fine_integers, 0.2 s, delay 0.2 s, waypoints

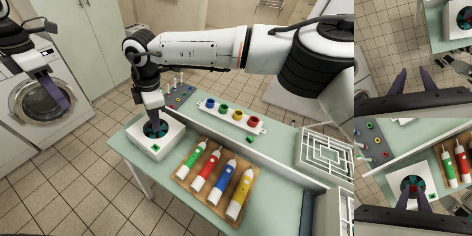R 457 100 928, 0 0 -100, -90 -43 0, 24. L 475 400 1004, 0 0 -100, -59 -81 0, 45. Base. Camera 147 5 1323, 66 4 -75, 7 -100 0
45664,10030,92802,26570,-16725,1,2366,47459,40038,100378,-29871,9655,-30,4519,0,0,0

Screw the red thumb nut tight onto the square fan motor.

45661,10022,92301,16768,-26572,-16,11,47473,39987,100371,-29842,9785,-45,4519,-46,4,-1
